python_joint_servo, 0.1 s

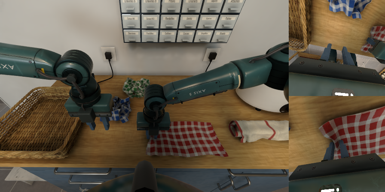R joints 98 18 -113 110 -90 68 -90, 371 -29 914, 1 0 -100, 0 -100 0, 19. L joints 118 42 -114 127 -76 75 -101, 343 145 1022, 0 0 -100, 0 -100 0, 35. Torso joints 424. Base. Head 0 42. Camera 112 0 1359, 74 0 -67, 0 -100 0
right.servo_j([1.708, 0.318, -1.972, 1.913, -1.574, 1.188, -1.569])
right.gripper.move(0.019)
left.servo_j([2.062, 0.742, -1.994, 2.222, -1.325, 1.302, -1.767])
left.gripper.move(0.035)
torso.move(0.424)
base.move(0.000, 0.000, 0.000)
head.move(0.001, 0.733)

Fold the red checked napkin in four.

right.servo_j([1.709, 0.326, -1.976, 1.920, -1.578, 1.186, -1.570])
right.gripper.move(0.015)
